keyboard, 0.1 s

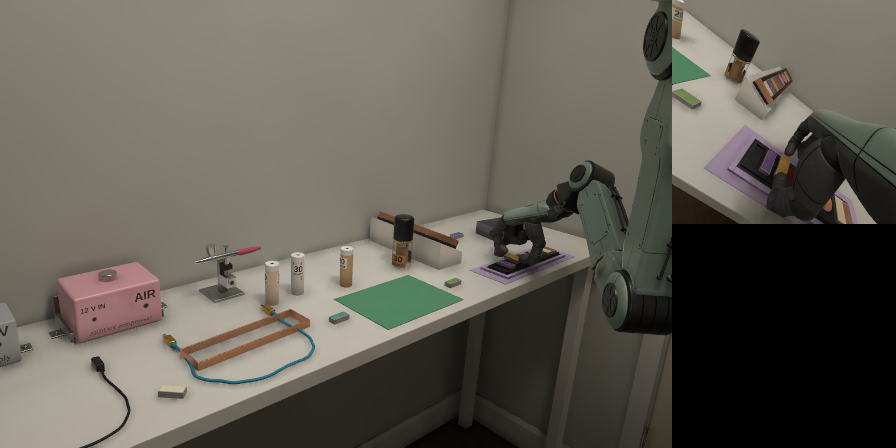R 436 473 1246, -7 99 8, -62 -10 77, 18, tips 23 30 129, 23 81 131, 8 54 76, -13 51 67. Base. Camera 1280, 1 31 95, 100 -3 0

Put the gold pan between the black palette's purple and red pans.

> f1 x15
